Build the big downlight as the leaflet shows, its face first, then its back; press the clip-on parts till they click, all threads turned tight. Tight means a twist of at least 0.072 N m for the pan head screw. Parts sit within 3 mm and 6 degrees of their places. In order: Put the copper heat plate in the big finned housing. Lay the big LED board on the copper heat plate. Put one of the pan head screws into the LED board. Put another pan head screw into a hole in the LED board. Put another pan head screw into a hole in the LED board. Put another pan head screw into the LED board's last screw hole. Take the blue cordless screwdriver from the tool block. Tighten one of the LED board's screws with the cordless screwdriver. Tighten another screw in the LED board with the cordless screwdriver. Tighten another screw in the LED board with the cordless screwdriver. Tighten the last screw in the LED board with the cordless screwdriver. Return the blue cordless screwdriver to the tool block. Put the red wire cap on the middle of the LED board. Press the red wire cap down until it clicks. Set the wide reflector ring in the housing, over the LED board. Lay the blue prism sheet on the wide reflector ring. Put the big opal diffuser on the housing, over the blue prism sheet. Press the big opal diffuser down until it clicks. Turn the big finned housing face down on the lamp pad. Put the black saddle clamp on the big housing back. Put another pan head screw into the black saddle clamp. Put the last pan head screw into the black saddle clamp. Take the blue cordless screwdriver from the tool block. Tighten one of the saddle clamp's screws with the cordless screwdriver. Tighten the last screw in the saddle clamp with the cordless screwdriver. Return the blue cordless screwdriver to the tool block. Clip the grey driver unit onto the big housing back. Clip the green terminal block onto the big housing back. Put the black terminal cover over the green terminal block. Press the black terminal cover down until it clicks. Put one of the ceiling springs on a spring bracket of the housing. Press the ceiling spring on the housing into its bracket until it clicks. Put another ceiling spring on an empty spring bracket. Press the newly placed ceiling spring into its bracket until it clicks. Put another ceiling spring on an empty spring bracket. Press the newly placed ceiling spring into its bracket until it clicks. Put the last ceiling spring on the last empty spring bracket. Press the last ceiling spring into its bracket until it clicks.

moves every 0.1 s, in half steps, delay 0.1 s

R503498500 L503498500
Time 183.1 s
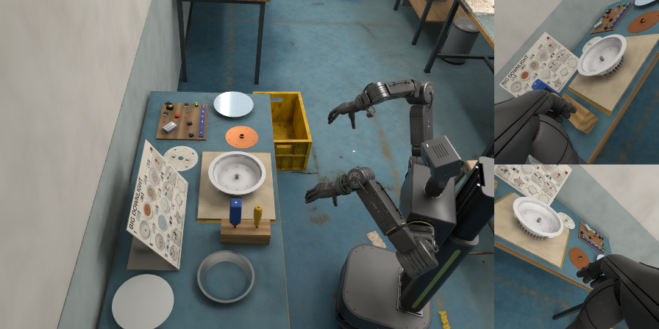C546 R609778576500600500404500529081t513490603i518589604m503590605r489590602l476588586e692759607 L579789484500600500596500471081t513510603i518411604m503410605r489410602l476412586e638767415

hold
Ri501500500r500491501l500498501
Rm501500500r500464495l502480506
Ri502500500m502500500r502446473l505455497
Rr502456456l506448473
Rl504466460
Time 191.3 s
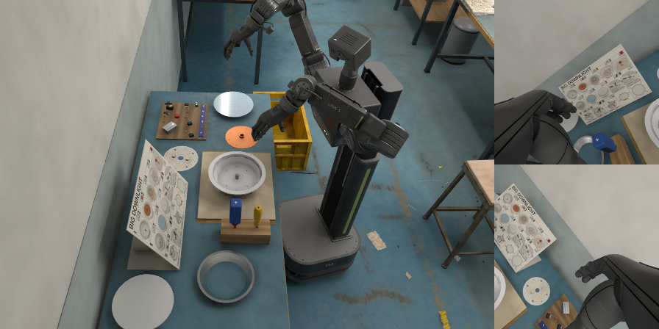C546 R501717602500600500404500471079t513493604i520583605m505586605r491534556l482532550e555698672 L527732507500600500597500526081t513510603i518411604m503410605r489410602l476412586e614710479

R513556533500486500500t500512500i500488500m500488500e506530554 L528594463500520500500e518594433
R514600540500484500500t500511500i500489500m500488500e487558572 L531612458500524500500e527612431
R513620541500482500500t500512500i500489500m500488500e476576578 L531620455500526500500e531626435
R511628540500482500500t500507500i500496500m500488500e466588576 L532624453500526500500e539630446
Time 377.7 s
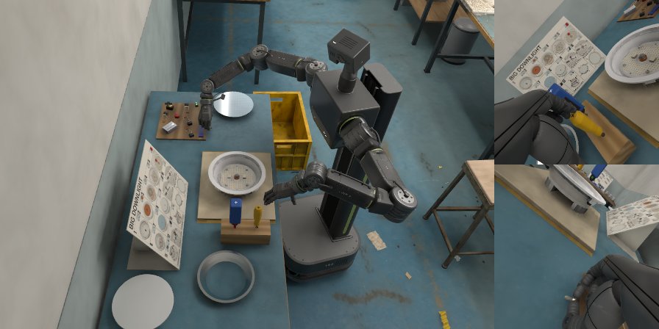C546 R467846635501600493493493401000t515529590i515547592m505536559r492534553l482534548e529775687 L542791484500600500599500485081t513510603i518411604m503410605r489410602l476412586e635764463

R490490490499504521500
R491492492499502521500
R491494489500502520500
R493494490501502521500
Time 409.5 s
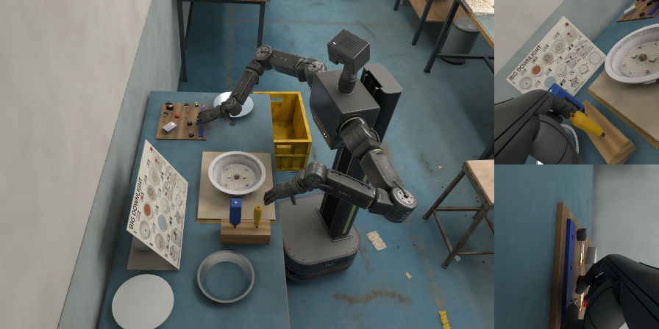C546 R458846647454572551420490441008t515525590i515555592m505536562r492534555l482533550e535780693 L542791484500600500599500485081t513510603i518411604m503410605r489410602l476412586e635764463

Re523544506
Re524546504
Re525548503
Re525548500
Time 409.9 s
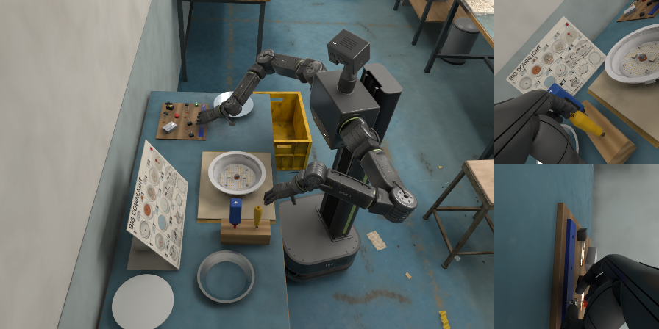C546 R458846647454572551420490441008t515525590i515555592m505536562r492534555l482533550e539788694 L542791484500600500599500485081t513510603i518411604m503410605r489410602l476412586e635764463

R501498501
R501494501
R501490501
R501486501
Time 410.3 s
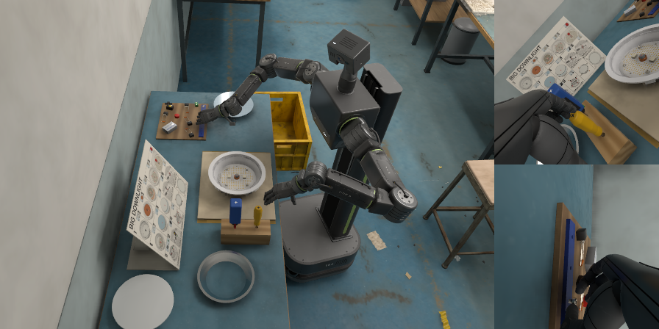C546 R458845647454572551420490441008t515525590i515555592m505536562r492534555l482533550e542791694 L542791484500600500599500484081t513510603i518411604m503410605r489410602l476412586e635764463

R501484501497490497500
R500482503491476492500
R500486503487466487500
R501490504484460484500
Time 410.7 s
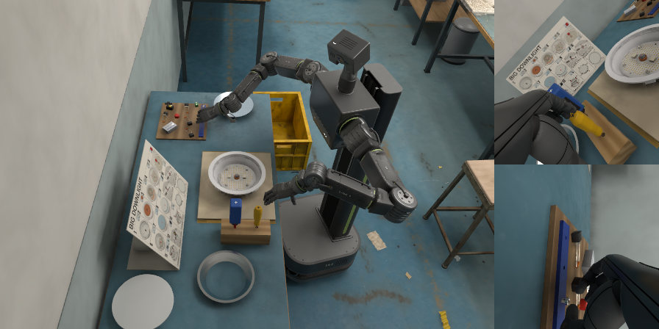C546 R457843647452576544426491433008t515525590i515555592m505536562r492534555l482533550e543787697 L542791484500600500599500484081t513510603i518411604m503410605r489410602l476412586e635764463

R503494503483458483500
R501494501484456482500
R501496501487456482500
R500496503487456482500
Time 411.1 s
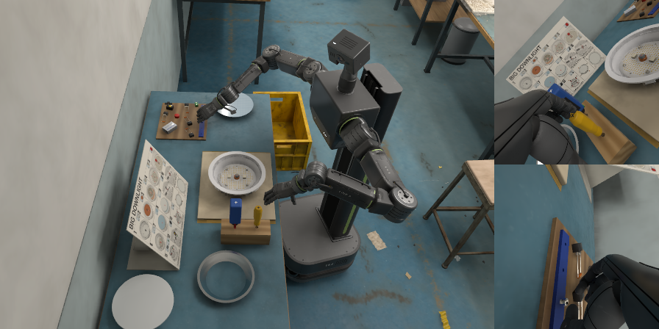C546 R458843646452584525444493418008t515525590i515555592m505536562r492534555l482533550e544781700 L542791484500600500599500485081t513510603i518411604m503410605r489410602l476412586e635764463

R499498504489458480500
R497496506489460480500
R496496504491458480500
R497496500491458480500
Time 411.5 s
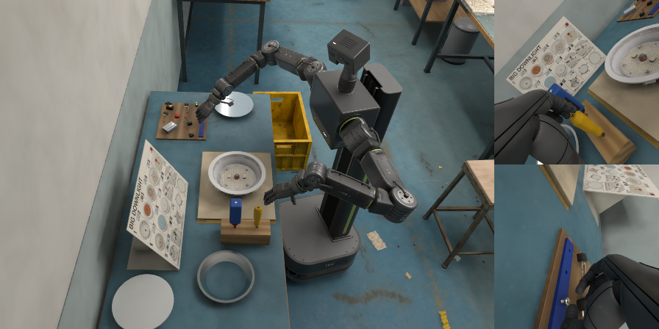C546 R458843647458590510464494407008t515525590i515555592m505536562r492534555l482533550e542777699 L542791484500600500599500485081t513510603i518411604m503410605r489410602l476412586e635764463

R500498497491456480500
R500500497493456479500
R500500497496456479500
R501500499497456477500
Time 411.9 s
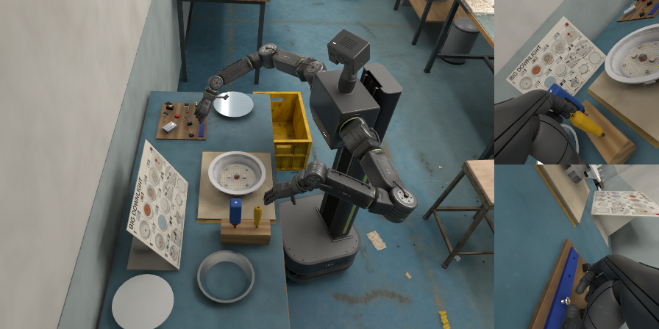C546 R457844646468595497488493401008t515525590i515555592m505536562r492534555l482533550e538780695 L542791485500600500599500485081t513510603i518411604m503410605r489410602l476412586e635764463

R501500499500456477500
R501502499501458479500
R501500499501468484500
R503500500501482490500
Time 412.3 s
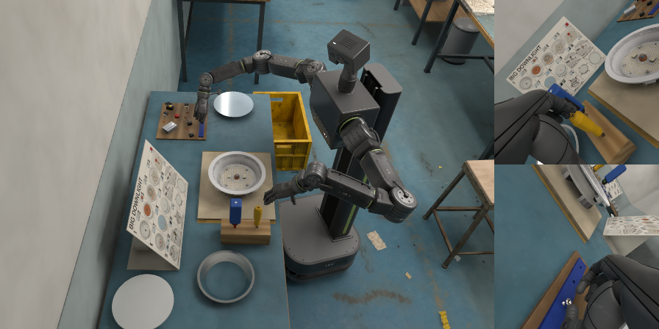C546 R458844646482598491511493401008t515525590i515555592m505536562r492534555l482533550e530783686 L542791484500600500599500485081t513510603i518411604m503410605r489410602l476412586e635764463

R501498501
R501498501501498499500
hold
hold
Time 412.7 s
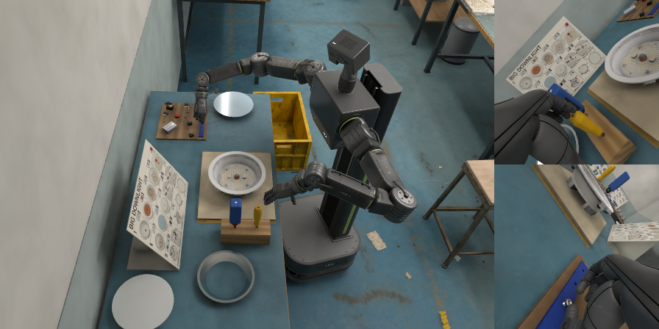C546 R458844646484598491514493401008t515525590i515555592m505536562r492534555l482533550e529783684 L542791484500600500599500485081t513510603i518411604m503410605r489410602l476412586e635764463

hold
R501504501
R501508501
R503512503
R501512501
R501510501
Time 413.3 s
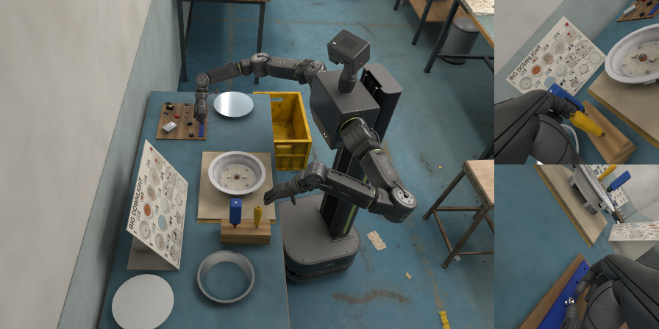C546 R458846646484598491514493401008t515525590i515555592m505536562r492534555l482533550e529784684 L542791484500600500599500485081t513510603i518411604m503410605r489410602l476412586e635764463

hold
R503504500
hold
R503502500
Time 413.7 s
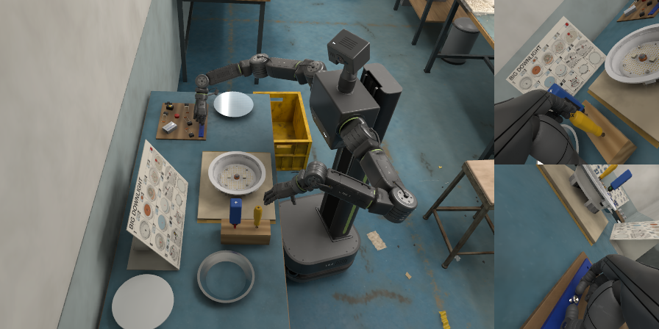C546 R458847646484598491514493401008t515525590i515555592m505536562r492534555l482533550e529785683 L542791484500600500599500484081t513510603i518411604m503410605r489410602l476412586e635764463

R503502500
hold
R501504501
hold
R501498501t500499501
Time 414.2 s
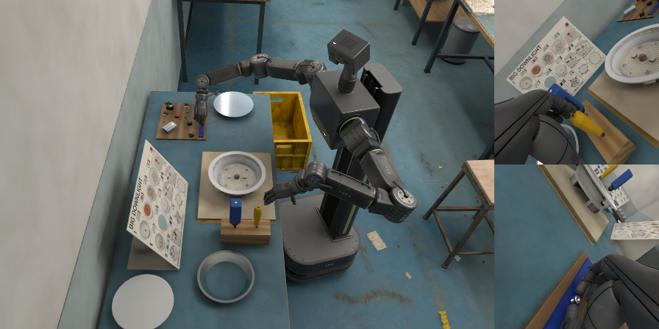C546 R458847646484598491514493401008t515525590i515555592m505536562r492534555l482533550e529785683 L542791484500600500599500484081t513510603i518411604m503410605r489410602l476412586e635764463

hold
hold
Rt500499501
hold
R503500500
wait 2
Rt500500501i500499500
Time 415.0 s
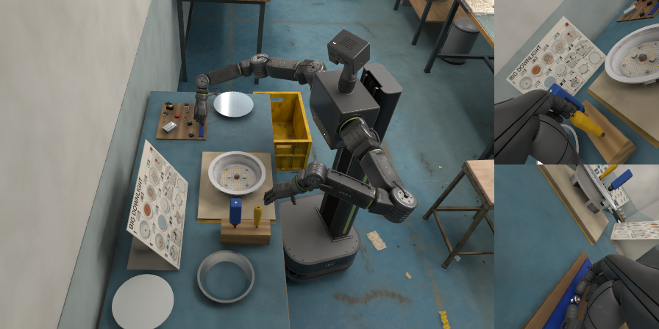C546 R458847646484598491514493401008t514525590i515555592m505536562r492534555l482533550e529785683 L542791484500600500599500485081t513510603i518411604m503410605r489410602l476412586e635764463

Rt500504500i501495500
hold
R501500499i500495500
Ri500495500
Rt500501500i500495500
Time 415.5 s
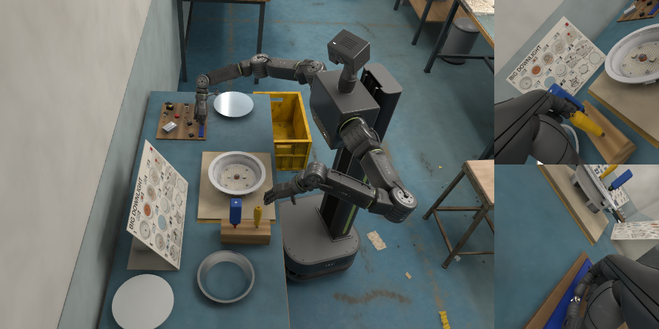C546 R458847646484598491514493401002t514528590i515549592m505536562r492534555l482533550e529785683 L542791484500600500599500485081t513510603i518411604m503410605r489410602l476412586e635764463

Rt500501500i500495500
R501500501t500500499i500499499
Rm500500499r500500499l500500499
Rt501502499i501498499m500500498r500500498l500500498
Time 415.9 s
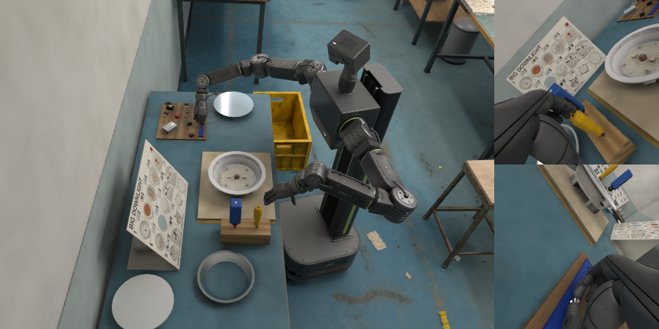C546 R458847646484598491514493401001t514528590i515547591m505536562r492534555l482533550e529785683 L542791484500600500599500485081t513510603i518411604m503410605r489410602l476412586e635764463

R501496501
R501492501i500498500m500500498l500500498
R501488501
R503484500
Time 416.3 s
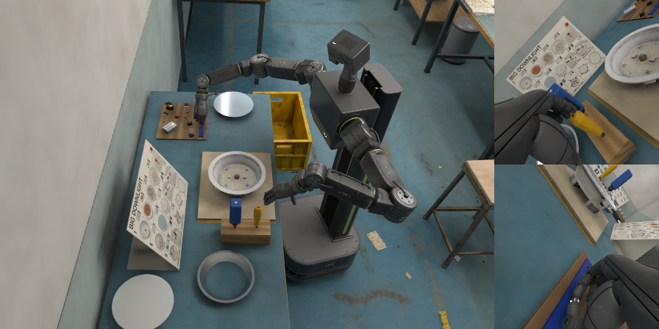C546 R458847646484598491514493401001t515528590i516547592m505536560r492534553l482533548e529785684 L542791484500600500599500485081t513510603i518411604m503410605r489410602l476412586e635764463

R503482500r500501499
R503484500
hold
hold
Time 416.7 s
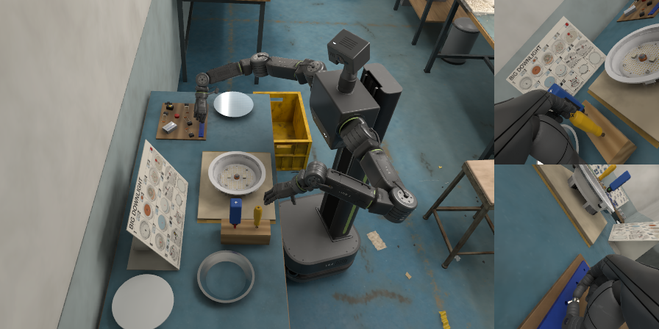C546 R458844646484598491514493401001t515528590i515547592m505536559r492535552l482533547e529784684 L542791484500600500599500485081t513510603i518411604m503410605r489410602l476412586e635764463

hold
R504488496
R508478489500498500500
R518468476500496500500
R528464460500494500500
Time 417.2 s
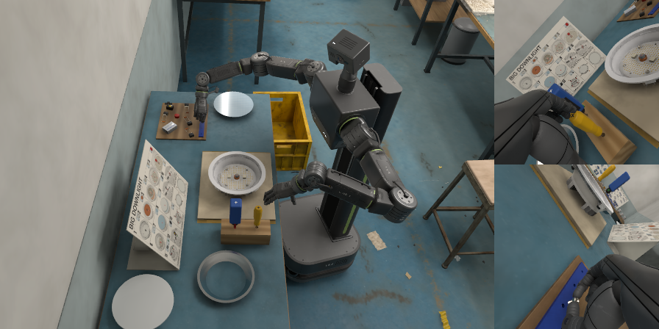C546 R458842645484598491515493401001t515528590i515547592m505536559r492535552l482533547e530782686 L542791485500600500599500484081t513510603i518411604m503410605r489410602l476412586e635764463

R535462450499492501500
R539464443499492501500
R542466441497492500500
R542468438499492499500
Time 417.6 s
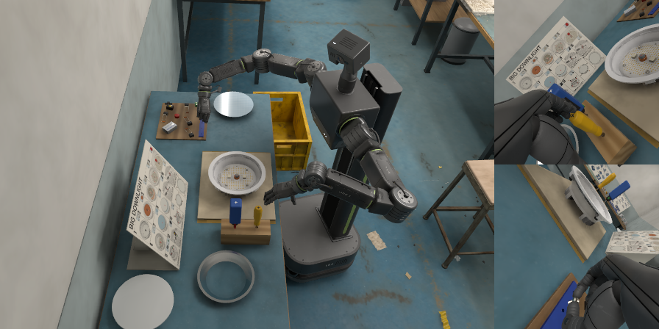C546 R464836636483598490519493402001t515528590i515547592m505536559r492535552l482533547e532780689 L542791484500600500599500484081t513510603i518411604m503410605r489410602l476412586e635764463

R544470436499492499500e504486507
R544474436497492500500
R545476438497492500500
R544478436497492500500
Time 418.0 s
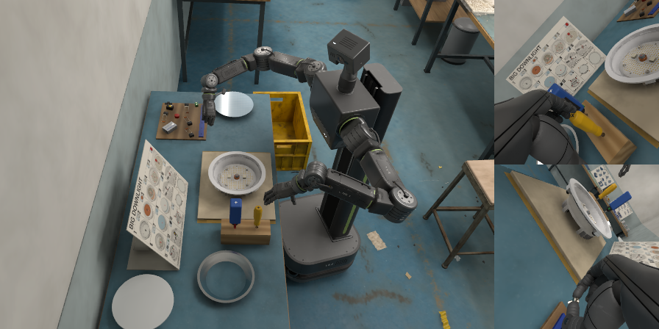C546 R471832626484598489523493403001t515528590i515547592m505536559r492535552l482533547e532778690 L542791484500600500599500485081t513510603i518411604m503410605r489410602l476412586e635764463

R545478435497492500500
R545480435499492501500
R545480435499492501500
R547482436499492499500
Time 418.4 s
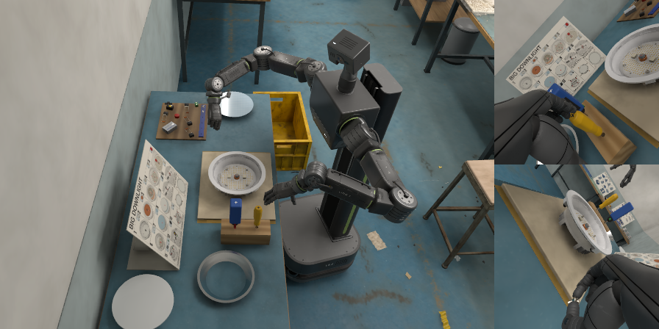C546 R478828614484598488527492404001t515528590i515547592m505536559r492535552l482533547e531778689 L542791484500600500599500485081t513510603i518411604m503410605r489410602l476412586e635764463

R545484435499492499500e486492486
R545484435499492499500e483496480
R545486435499492501500e483498480
R545486435499494501500e483502477
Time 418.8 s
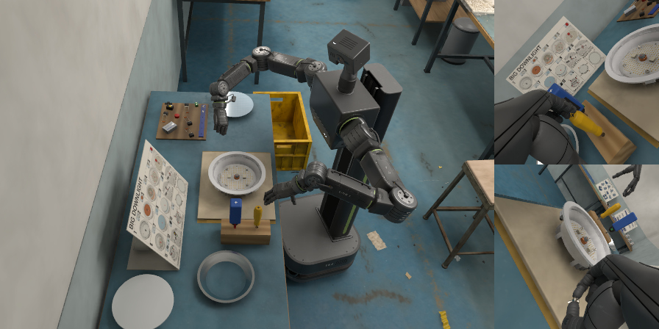C546 R485825603485598487532492405001t515528590i515547592m505536559r492535552l482533547e529777687 L542791484500600500599500485081t513510603i518411604m503410605r489410602l476412586e635764463

R545488435497494500500e482500476
R545490435497492500500e479502470
R547492433497492500500
R547494433499492501500
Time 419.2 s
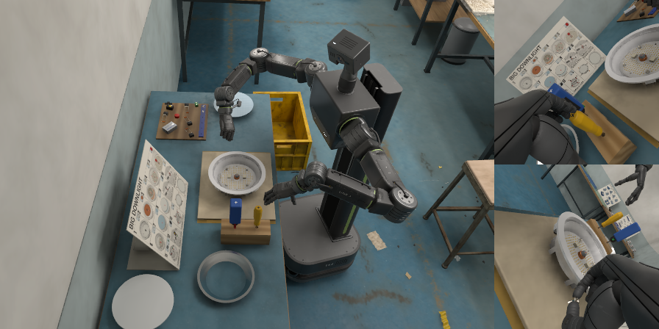C546 R493824592485598485536491407001t515528590i515547592m505536559r492535552l482533547e526778682 L542791484500600500599500485081t513510603i518411604m503410605r489410602l476412586e635764463

R547496433499492501500
R548498435500492500500
R547502436499492499500
R545504435497492500500
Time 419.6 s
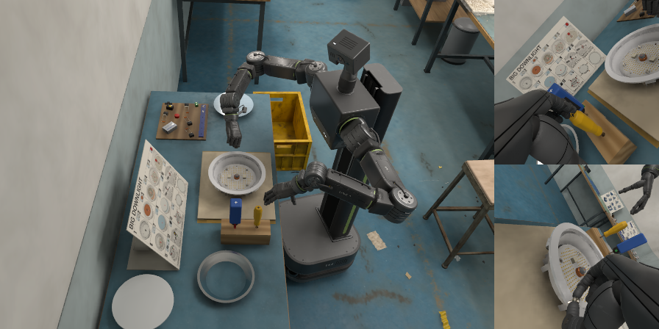C546 R500823580485598484540491409001t515528590i515547592m505536559r492535552l482533547e522779675 L542791484500600500599500485081t513510603i518411604m503410605r489410602l476412586e635764463

R545510435497492500500
R544514436
R544524439499494501500e482512448
R541532445499492501500
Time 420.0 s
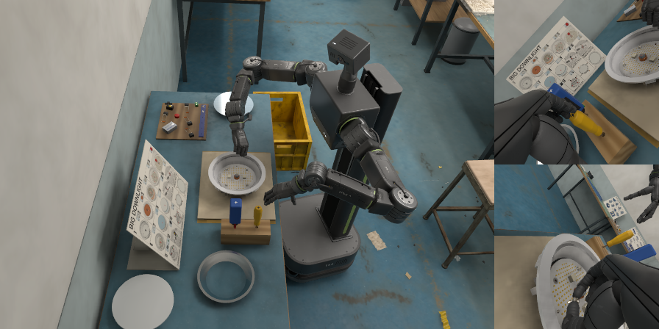C546 R508825569486598483543491410001t515528590i515547592m505536559r492535552l482533547e518781667 L542791484500600500599500485081t513510603i518411604m503410605r489410602l476412586e635764463

R534540455499492501500
R525544466497494500500
R517540480497496500500
R508532491499496501500
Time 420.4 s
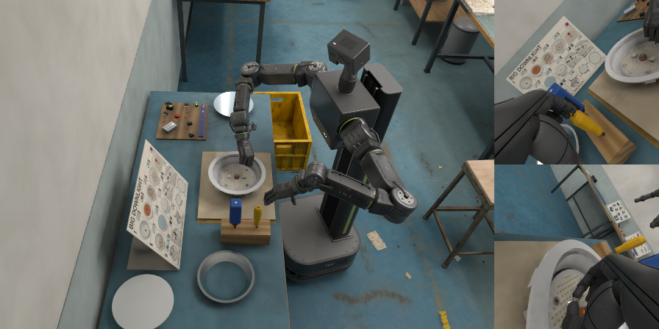C546 R513832561486597482547490412001t515528590i515547592m505536559r492535552l482533547e517785661 L542791484500600500599500485081t513510603i518411604m503410605r489410602l476412586e635764463

R504520499
hold
hold
hold
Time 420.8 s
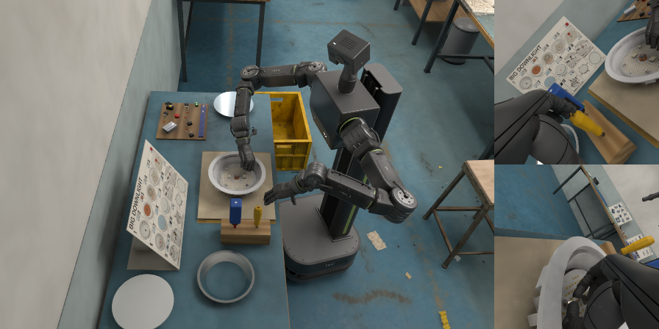C546 R513836560486597481548490413001t515528590i515547592m505536559r492535552l482533547e517786660 L542791484500600500599500484081t513510603i518411604m503410605r489410602l476412586e635764463

hold
hold
hold
R501498504
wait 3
R500500503
R500502503
hold
